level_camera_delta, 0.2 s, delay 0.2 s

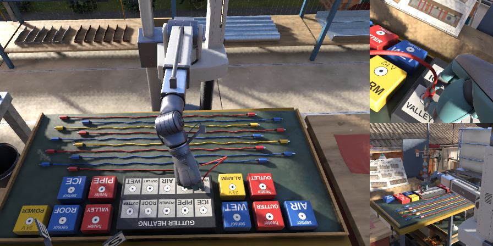R 50 780 393, 34 94 1, 14 -4 -99, 0, tips 14 42 118, 17 64 123, 7 33 70, -8 29 64, -17 31 56. Base. Camera 849, 0 77 64, 100 0 0

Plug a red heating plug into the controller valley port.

R499497500501500501500t506529483i506460482m500500500r500499499l501500501 B500500500
